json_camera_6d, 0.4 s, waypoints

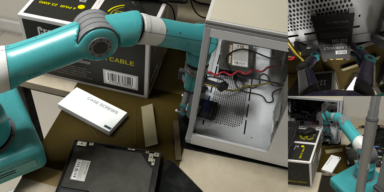R 131 23 1092, -3 70 72, -37 66 -66, 67, tips 0 -42 122, 10 39 123, -10 39 123. Camera 846, 2 -69 -72
{"arm": {"position": [0.131, 0.023, 1.092], "rotation": [0.930, 0.279, -0.239, -0.367, 0.660, -0.656], "gripper": 0.067, "thumb": [0.000, -0.042, 0.122], "index": [0.010, 0.039, 0.123], "middle": [-0.010, 0.039, 0.123]}}

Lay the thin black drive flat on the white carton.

{"arm": {"position": [0.129, 0.011, 1.082], "rotation": [0.930, 0.279, -0.239, -0.367, 0.659, -0.656], "gripper": 0.052, "thumb": [0.000, -0.022, 0.120], "index": [0.010, 0.024, 0.122], "middle": [-0.010, 0.024, 0.122]}}
